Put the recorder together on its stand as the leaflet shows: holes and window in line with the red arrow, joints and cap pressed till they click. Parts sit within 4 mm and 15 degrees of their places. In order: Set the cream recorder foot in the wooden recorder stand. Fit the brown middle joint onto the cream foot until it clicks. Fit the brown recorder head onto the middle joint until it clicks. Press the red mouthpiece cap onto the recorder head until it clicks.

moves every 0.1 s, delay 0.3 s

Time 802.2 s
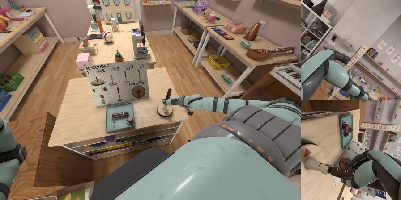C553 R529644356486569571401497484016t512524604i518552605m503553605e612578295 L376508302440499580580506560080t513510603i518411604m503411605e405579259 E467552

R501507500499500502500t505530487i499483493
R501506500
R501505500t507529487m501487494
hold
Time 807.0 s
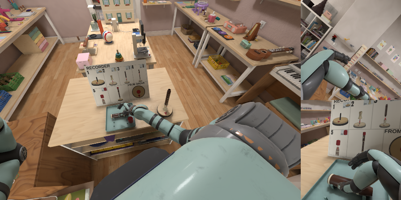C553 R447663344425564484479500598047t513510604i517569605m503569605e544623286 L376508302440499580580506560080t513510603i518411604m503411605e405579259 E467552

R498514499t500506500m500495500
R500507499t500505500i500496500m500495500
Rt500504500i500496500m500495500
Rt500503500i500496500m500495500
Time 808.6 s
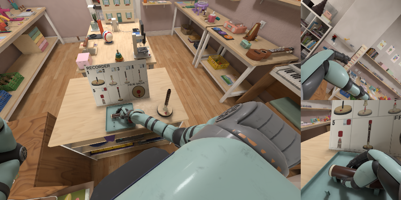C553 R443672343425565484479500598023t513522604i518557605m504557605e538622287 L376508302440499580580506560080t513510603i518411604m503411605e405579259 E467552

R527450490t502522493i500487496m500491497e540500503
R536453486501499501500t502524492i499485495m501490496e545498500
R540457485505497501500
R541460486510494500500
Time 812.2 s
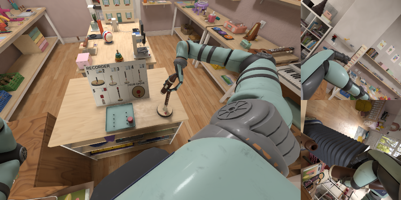C553 R524600348430559460562522425022t514521605i518557605m503556606e589554330 L376508302440499580580506560080t513510603i518411604m503411605e405579258 E467552

R505507517500491483500e462482517
R503509511500496488500e471488511
R503505505t501524492
hold
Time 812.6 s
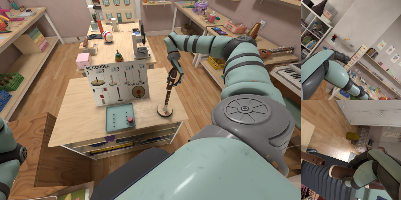C553 R529603356460575447583505444022t514521605i518557605m503556606e573546339 L376508302440499580580506560080t513510603i518411604m503411605e405579258 E467552

Rt500521493i500488496m500492497
R500498498500500499500t500517495i500491498m500494498
hold
hold
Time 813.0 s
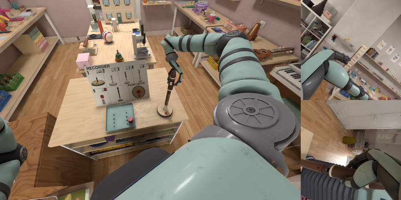C553 R530605358464577447584501445022t514521605i518557605m503556606e569545340 L376508302440498580580506560080t513510603i518411604m503411605e405579258 E467552

Ri499490497
hold
R500499498501498500500
R499499498501493500500
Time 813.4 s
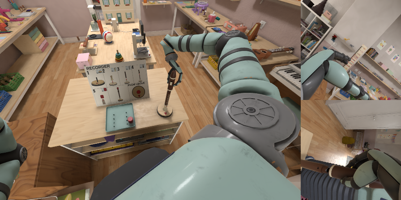C553 R530605358465577446584500445023t514521604i518557605m503557606e569545340 L376508302440499580580506560080t513510603i518411604m503411605e405579258 E467552

R498499499501489500500e486490504
R497499499502485499500
R497499499502483499500
R498499499502483499500t500519494i499488497m501492497
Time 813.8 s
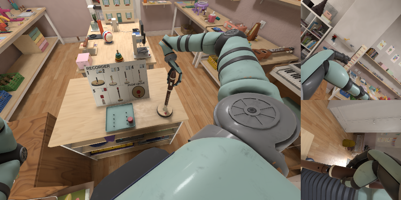C553 R530606358470577444588501453023t514521604i518557605m503557606e566543341 L376508302440498580580506560080t513510603i518411604m503411605e405579258 E467552

R499500499502486499500t499516495i499489497m501493497
R499501498502489500500
R499502498501493500500
R500503499
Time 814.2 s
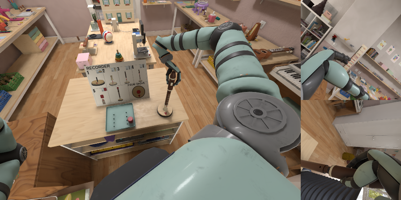C553 R530606358484579441596501474023t514521604i518557605m503557606e562540342 L376508302440499580580506560080t513510603i518411604m503411605e405579258 E467552

R500503499
hold
hold
hold
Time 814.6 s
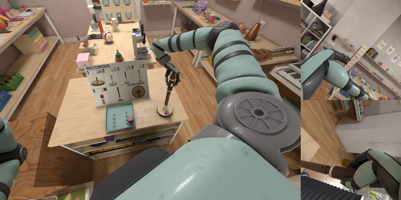C553 R530608358489580440598501482023t512521604i517557605m503557605e560540342 L376508302440499580580506560080t513510603i518411604m503411605e405579258 E467552

R500499498500501500500t502521493i500488496m500492497
R499500498500502499500i500487496
R499500498500503499500t502522493m500491497
R500501499500503499500m501491497
R500501499500502499500
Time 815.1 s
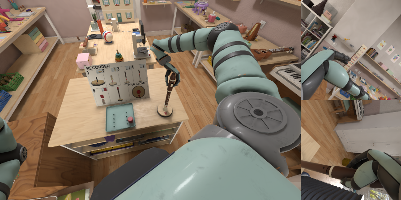C553 R530608358488580441598500481023t512521604i518557605m503557605e560540342 L376508302440499580580506560080t513510603i518411604m503411605e405579258 E467552

R500501499500502499500t503524491i499485495m501490496
R500502499500501498500t504527490i499484494m501489496
R499503499499500497500t505530488i499482493m501488495
R499504499499500497500
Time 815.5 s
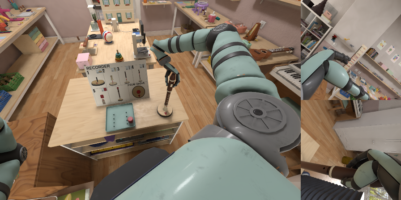C553 R530609358487580441597499477022t512521604i518557605m503557606e559541343 L376508302440499580580506560080t513510603i518411604m503411605e405579258 E467552

R499504499500500497500
R500504499500500497500
R500505499500500497500
R500506499499500498500
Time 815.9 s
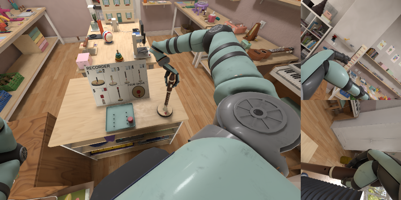C553 R529610359490580440597494476022t511522604i519556604m504557605e556542344 L376508302440499580580506560080t513510603i518411604m503411605e405579259 E467552

R500506499499500498500t509529488i498483494m500487495e489502502
hold
hold
hold
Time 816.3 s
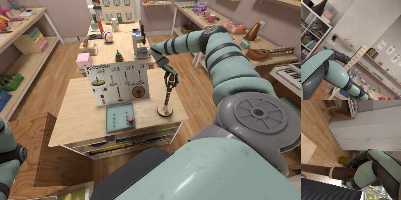C553 R529611359492579439597491476022t510522604i519556604m504557606e554543344 L376508302440498580580506560080t513510603i518411604m503411605e405579259 E467552

hold
R502501498501500501500t507520494i499488497m500491497
R503499497501500503500t502505499i500497499m500498499
R502498497501500503500t500499500i500501500m500501500
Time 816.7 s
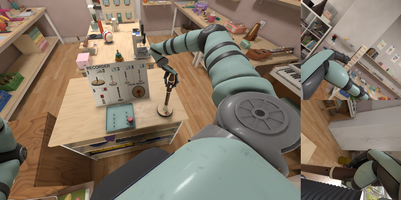C553 R529611359493579439597490476022t510522604i518556604m503557606e553542344 L376508302440498580580506560080t513510603i518411604m503411605e405579259 E467552

Rt499499500i500501500m501502500
Rt500499500i500502500m500502500
R500499498t500498500i500502500m500502500
Rt501493500i500507500m500506500
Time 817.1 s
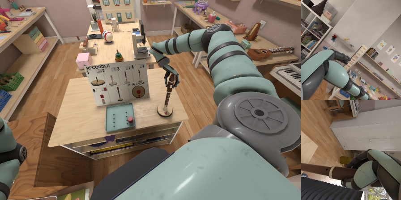C553 R529611358490580440597494476026t510520604i518558605m503558606e556541343 L376508302440499580580506560080t513510603i518411604m503411605e405579258 E467552

Rt502493500i500508500m500506499
Rt502495500i500505500
Rm500502500
R500496499t501500500 L500500499t500498501i500502501m500503500
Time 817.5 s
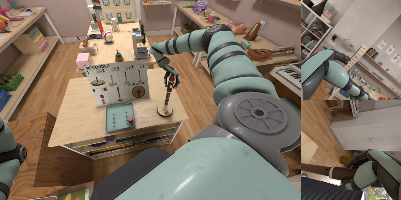C553 R530611358490580440597494476034t510515604i518562605m503563606e556542343 L376508302440499580580506560080t513510603i518411604m503411605e405579258 E467552

R501487504 L504507506498502501500t500492501i500508501m500508500
R503479509 L509517515495505502500t500489501i500511501m500512500
R513476512 L514527522492509504500t500488500i500512500m500512500
R524480511 L518535526489512505500t500496500i500501500m500501500e497520484
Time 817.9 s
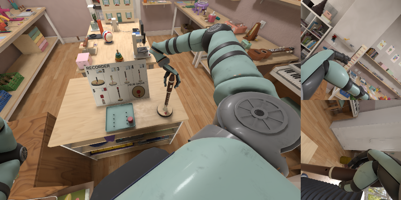C553 R530610358490580440597494476041t512512604i518566605m503566605e556541343 L377508303440499580580506560080t513509604i518412605m503412605e405579258 E467552

R536499503e515494497 L522540527489513504500t500484500i500509500m500505500e496520482
R545519494 L525543526489514504500t500496500i500504500m500504500e498519482
R547528490 L526545523489514503500t500488500i500507500e500519482
R546531488 L527546521489513502500t500504500i500499500e500518482
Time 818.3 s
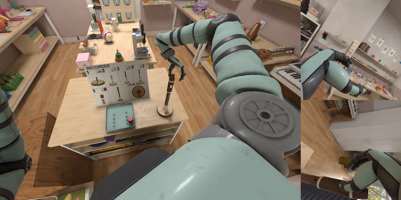C553 R540603364490580440597494476040t512513604i518566605m503566605e560534342 L385524316454508588588520544060t513496605i518424606m503422605e405588252 E467552

R544533487 L527547519489513502500t500504500e500516483
R542533486 L526548516490513501500e499515482
R541534485 L526549513490513500500e499513483
R540533485 L527549511490513500500e499512484
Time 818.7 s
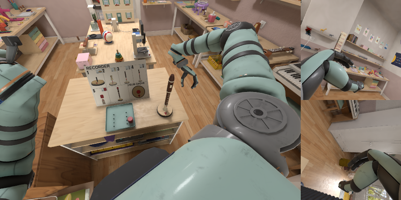C553 R557616360490579440597494476040t512513604i518566605m503566605e569539340 L396543325469520593592529525050t513490605i518429606m504427605e405594246 E467552

R537531487 L527550510491513500500e499511484
R532526489 L527550508491513500500e500509485
R524519491 L528549505491513499500e500508487
R516513492 L528550503491512498500e500507488
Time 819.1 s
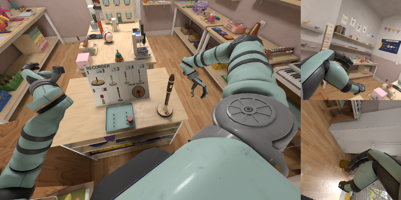C553 R578633354490579440597494476040t512513604i518566605m503566605e580548336 L410569332488534593595532500054t513494605i518427606m504427605e405601237 E467552

R508506495 L528550502492512498500e500506489
L528549501492512498500e500505491
L528550499492512497500e501505492
L528550498492512497500e501505493
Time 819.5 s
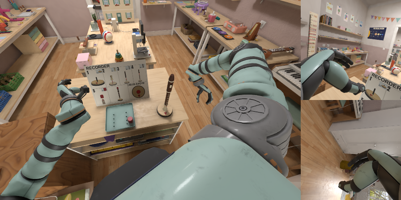C553 R585640351490579440597494476040t512513604i518566605m503566605e582552334 L422589335504545589594530481054t513494605i518427606m504427605e405604233 E467552

L528550496492512497500e502504495
L528550495492511496500e503503496
L528549494493511496500e504503498
L527549493493512496500e504503499
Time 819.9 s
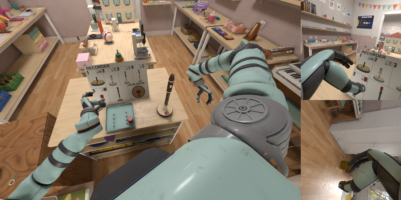C553 R585640351490580440597494476040t512513604i518566605m503566605e583552334 L437615334523556580589522460054t513494605i518427606m504427605e407607229 E467552

L527550493493512495500e505503501
L527549492493511495500e507503504
L525546493493511495500e508502506
L522540495493510495500e509502507
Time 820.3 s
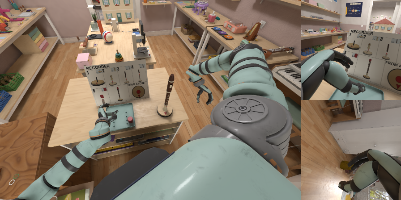C553 R585640351490580440597494476040t512513604i518566605m503566605e582552334 L448635332537561570583513445054t513494605i518427606m504427605e408609228 E467552

L516530497496506497500e513505504
L510521499498503499500e515508500
L505510499e511506499
hold
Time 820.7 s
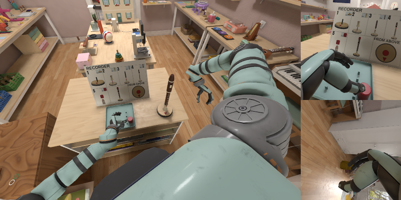C553 R585640351490580440597494476040t512513604i518566605m503566605e582552334 L460657330551564557574501432054t513494605i518427606m504427605e414611230 E467552

hold
hold
hold
hold
L500497498
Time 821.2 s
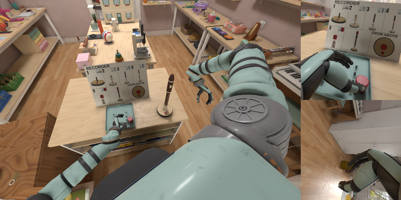C553 R585640351490580440597494476040t512513604i518566605m503566605e582552334 L461659330552565556573500431054t513494605i518427606m504427605e416613229 E467552

hold
hold
L499498499
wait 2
L505507502
L510517505
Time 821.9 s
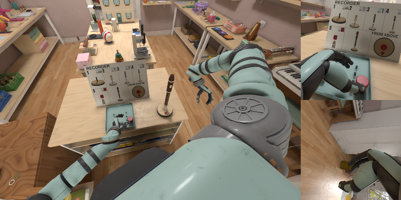C553 R585640351490580440597494476040t512513604i518566605m503566605e582552334 L461659330552565556573500432054t513494605i518427606m504427605e416613229 E467552

L510520507
L509518507t500498500i500501500m500503500
L507513505t500496500i500504500m500505500
L504509503m500505500
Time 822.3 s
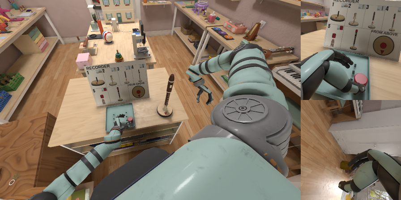C553 R585640351490580440597494476040t512513604i518566605m503566605e583552334 L463663331552564556573500431054t513494605i518427606m504427605e420614230 E467552

Lt500496500i500504500m500505500
Lt500496500i500504500m500505500
Lt500496500i500505500m500505500
Lt500496500i500505500m500505500
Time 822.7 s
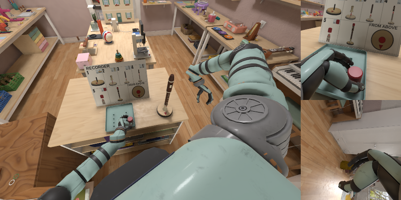C553 R585640351490580440597494476040t512513604i518566605m503566605e582552334 L466670334552565556573501431048t513491605i518430606m504431605e427615233 E467552

L500499499t500496500i500505500m500505500
Lt500496500i500506500m500505500e498498503
Lt500495500i500506500m500505500
Lt499500500m500500499
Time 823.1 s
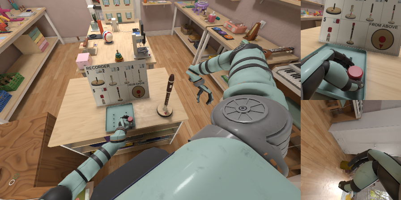C553 R585640351490580440597494476040t512513604i518566605m503566605e582552334 L467670334552565556573500431037t513486605i518436606m504438605e427615233 E467552

Lt500490498i500506498m500503499
Lt501481495i500511497m500505498
L500496499t502477494i499513496m500507498
L500486499t501483496i499511497m500506498
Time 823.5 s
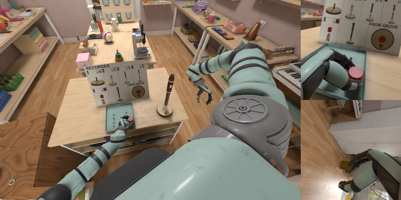C553 R585640351490580440597494476040t512513604i518566605m503566605e582552334 L467670334552565556573501431033t513486605i518440606m504440605e427615234 E467552

L500474499
L503461500500501499500e484493502
L507452502500502499500t501483496e483490507
L513446504500504500500t502480495i500513497m500507498e486488512
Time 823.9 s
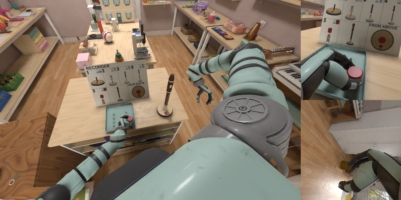C553 R585640351490580440597494476040t512513604i518566605m503566605e582552334 L467666334552565556573500432029t513483604i517441605m503441605e424614233 E467552

L518444506500506500500t502478494i500514496m500508498e490486518
L522445508500507500500t502477493i500515495e495483522
L525446509501507500500e499482526
L527447510501508500500t502480495i499513497m501507498e503481528
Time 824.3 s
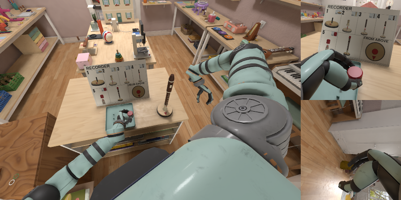C553 R585640351490580440597494476040t512513604i518566605m503566605e583552334 L470648335554564554571500429029t513482604i518441605m503441605e419611236 E467552

L529449510500508500500t501483496i499511497m501506498e507480530
L530449511500508500500t501484496i499510497e510477531
L532450511500508500500t501482495i499512497e513475531
L533452511500509500500t502479494i499513496m500507497e516472531
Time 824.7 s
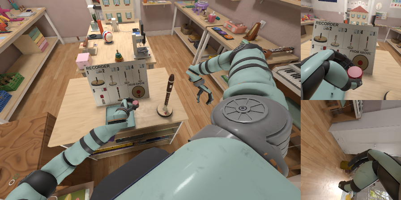C553 R585640351490580440597494476040t512513604i518566605m503566605e582552334 L482623340560564547562500421028t513482604i518441605m503441605e419601250 E467552

L534453512500509500500t502477493i499515496m500508497e518470530
L536453513500509499500e518463531
L537455513500510499500i500515496e514447534
L539457513500511500500e513431533
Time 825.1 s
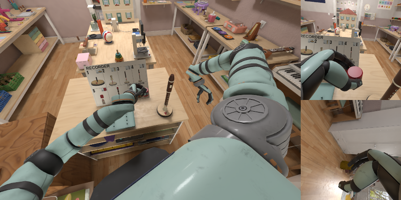C553 R585640351490580440597494476040t512513604i518566605m503566605e582552334 L495604345565565540553500415028t513482604i517441605m504441605e423592260 E467552

L539461514501511500500e519425528
L538470514501511500500e526434519
L534481513500511500500e530449510
L522496509500508499500e525470505
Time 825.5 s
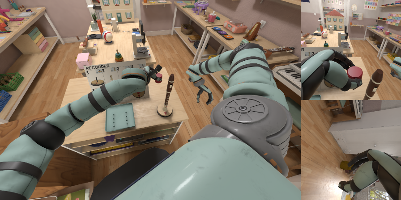C553 R585640351490580440597494476040t512513604i518566605m503566605e582552334 L512585351570565529539499408028t513482604i518441605m503441605e430570274 E467552

L509507504501504499500e515488502
L501508500e507498501
L498502499t501481495i499513496m500507498
Lt501485497i499510498m500505499
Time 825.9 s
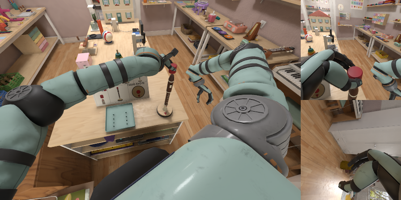C553 R585640351490580440597494476040t512513604i518566605m503566605e582552334 L527579357574565518524499403028t513482604i518441605m503441605e441547280 E467552

hold
Lt501484496
hold
hold
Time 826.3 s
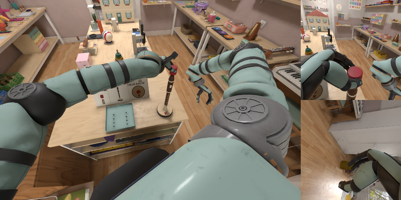C553 R585640351490580440597494476040t512513604i518566605m503566605e583551334 L527580357574565518523500403029t513483604i518441605m503441605e442547280 E467552

L499499497
hold
hold
L500498498
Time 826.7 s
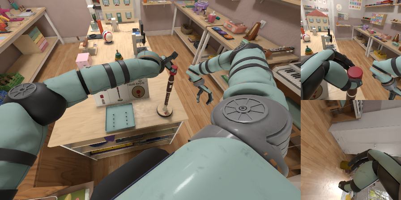C553 R585640351490580440597494476040t512513604i518566605m503566605e582552334 L527580357574565518523500403029t513482604i517441606m503441605e442547280 E467552

hold
L501500497500500502500t501481495i500513496m501507498
L501502497501500505500t501480495i500514496e507494500
L501506497502500505500e509492501
